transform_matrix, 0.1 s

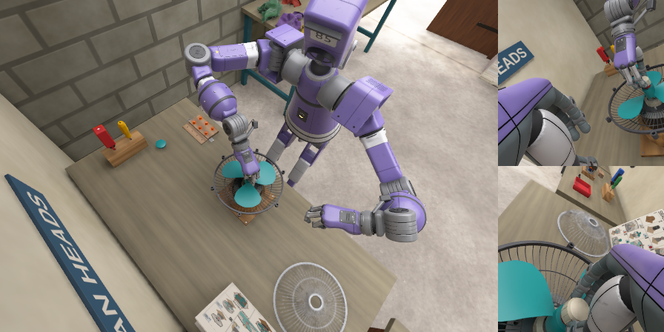R 400 31 222, 0 -1 -100, 27 96 0, 22, tips 14 28 124, 24 65 125, 6 63 125, -10 40 58. L 420 322 350, 15 -27 -95, -47 83 -31, 28, tips 15 -25 124, 24 -69 125, 6 -68 125, -10 -40 66. Base. Camera 760 291 1040, -41 -30 -86, -70 71 8
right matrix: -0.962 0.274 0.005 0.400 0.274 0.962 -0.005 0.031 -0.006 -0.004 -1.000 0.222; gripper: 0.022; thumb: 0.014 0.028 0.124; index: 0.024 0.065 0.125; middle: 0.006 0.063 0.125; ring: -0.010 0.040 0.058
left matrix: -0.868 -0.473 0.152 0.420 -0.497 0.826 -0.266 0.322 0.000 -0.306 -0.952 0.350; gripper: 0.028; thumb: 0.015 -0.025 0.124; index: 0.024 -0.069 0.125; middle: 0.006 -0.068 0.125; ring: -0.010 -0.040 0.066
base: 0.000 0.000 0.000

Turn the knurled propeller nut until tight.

right matrix: -0.795 0.606 -0.001 0.399 0.606 0.795 -0.004 0.031 -0.002 -0.004 -1.000 0.221; gripper: 0.007; thumb: 0.018 0.046 0.119; index: 0.022 0.056 0.122; middle: 0.006 0.054 0.121; ring: -0.010 0.041 0.058
left matrix: -0.868 -0.473 0.152 0.420 -0.497 0.826 -0.265 0.322 0.000 -0.306 -0.952 0.350; index: 0.023 -0.069 0.126; middle: 0.006 -0.069 0.126; ring: -0.010 -0.040 0.065
